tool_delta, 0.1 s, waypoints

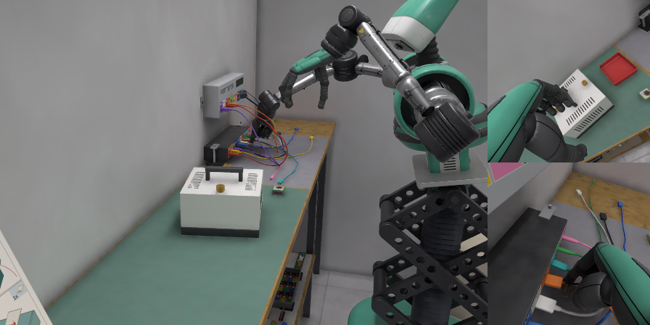R 36 503 1859, -39 92 9, 31 4 95, 0, tips 13 44 123, 16 55 126, 7 45 63, -10 43 56, -22 42 51. L 153 230 1211, 0 100 0, 97 0 -26, 61, tips 15 -9 125, 21 -85 126, 4 -85 125, -12 -86 122, -27 -87 110. Base. Camera 538, 0 30 95, 100 -1 0

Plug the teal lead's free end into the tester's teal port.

R507500502501501499500t508539474i510456471m500500500r500498501l501499501 L500498501500500500501t500500500i500501500m500500500r500500500l500500500 B500500500
